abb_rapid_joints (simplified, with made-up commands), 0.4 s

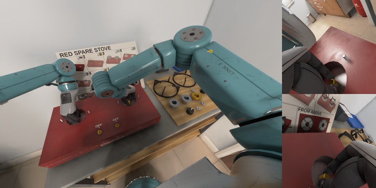R joints 114 11 -110 101 78 -102 148, 504 -98 882, 0 0 -100, 49 -87 0, 2, tips 16 34 124, 16 58 125, 6 45 63. L joints 103 17 -101 64 119 -110 -138, 501 152 882, 0 1 -100, 99 -11 0, 2, tips 15 -35 124, 16 -59 125, 7 -45 63. Torso joints 218. Base. Head -23 46. Camera 181 -31 1272, 64 -27 -72, -39 -92 0
T_ROB_R: MoveAbsJ [113.6,11.5,-110.4,100.7,78.5,-102.1,148.0], v10, fine, tool0;
T_ROB_R: g_MoveTo 1.9;
T_ROB_R: Set_thumb [15.9,34.5,124.0];
T_ROB_R: Set_index [16.1,58.0,124.8];
T_ROB_R: Set_middle [6.5,44.8,62.8];
T_ROB_L: MoveAbsJ [103.3,17.2,-100.6,63.9,119.4,-109.9,-137.8], v10, fine, tool0;
T_ROB_L: g_MoveTo 1.7;
T_ROB_L: Set_thumb [15.1,-35.3,123.7];
T_ROB_L: Set_index [15.8,-58.8,124.7];
T_ROB_L: Set_middle [6.9,-45.0,62.9];
Set_torso [217.9];
Set_base [0.0,0.0,0.0];
Set_head [-22.8,45.8];

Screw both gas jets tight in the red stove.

T_ROB_R: MoveAbsJ [114.1,12.1,-110.2,101.9,78.0,-101.9,147.0], v20, fine, tool0;
T_ROB_R: g_MoveTo 0.0;
T_ROB_R: Set_thumb [15.9,39.5,123.0];
T_ROB_R: Set_index [17.1,52.9,123.8];
T_ROB_R: Set_middle [6.5,44.9,62.7];
T_ROB_L: MoveAbsJ [103.5,17.7,-100.2,64.4,120.0,-109.6,-136.2], v10, fine, tool0;
T_ROB_L: g_MoveTo 0.0;
T_ROB_L: Set_thumb [15.1,-40.0,122.7];
T_ROB_L: Set_index [16.8,-53.6,123.7];
T_ROB_L: Set_middle [6.8,-45.1,62.8];
Set_base [0.0,-0.1,0.0];
Set_head [-22.7,45.8];
